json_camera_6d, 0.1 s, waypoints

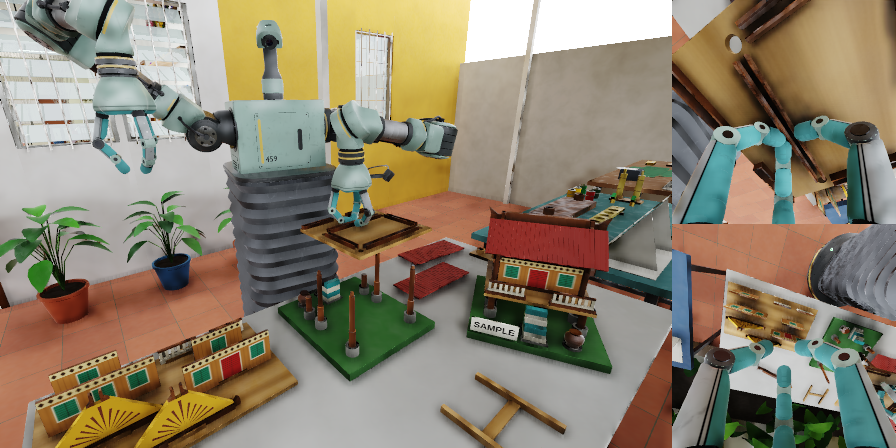R -368 -111 613, 2 94 33, 90 -16 40, 29, tips 0 -23 147, 20 11 147, -20 11 147. L 39 -1 807, 3 93 36, 63 26 -73, 7, tips 0 20 132, 5 -4 133, -5 -4 132. Base. Camera 530, -2 -94 -33
{"right": {"position": [-0.368, -0.111, 0.613], "rotation": [-0.428, -0.290, 0.856, 0.904, -0.160, 0.397], "gripper": 0.029, "thumb": [0.000, -0.023, 0.147], "index": [0.020, 0.011, 0.147], "middle": [-0.020, 0.011, 0.147]}, "left": {"position": [0.039, -0.001, 0.807], "rotation": [0.773, -0.249, 0.584, 0.634, 0.262, -0.727], "gripper": 0.007, "thumb": [0.000, 0.020, 0.132], "index": [0.005, -0.004, 0.133], "middle": [-0.005, -0.004, 0.132]}, "base": [0.000, 0.000, 0.000]}

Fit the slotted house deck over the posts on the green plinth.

{"right": {"position": [-0.367, -0.111, 0.614], "rotation": [-0.428, -0.290, 0.856, 0.904, -0.159, 0.397], "gripper": 0.030, "thumb": [0.000, -0.023, 0.147], "index": [0.020, 0.011, 0.147], "middle": [-0.020, 0.011, 0.147]}, "left": {"position": [0.024, 0.058, 0.814], "rotation": [0.787, -0.234, 0.571, 0.616, 0.260, -0.743], "gripper": 0.007, "thumb": [0.000, 0.005, 0.123], "index": [-0.013, 0.007, 0.115], "middle": [0.012, 0.007, 0.115]}, "base": [0.000, 0.000, 0.000]}
